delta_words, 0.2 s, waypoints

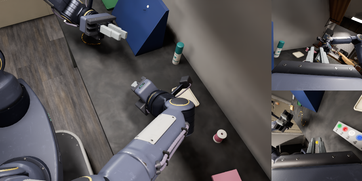R 28 628 386, -38 60 70, 62 73 -29, 9. L -27 550 520, 75 -18 -64, -65 -42 -64, 18. Camera 721, 3 86 51, 100 -4 0

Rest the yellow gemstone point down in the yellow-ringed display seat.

R right 14 up 13 away 4 tipaway 4 cw 5 tipleft 10 close 1 L right 6 down 1 near 6 tipaway 0
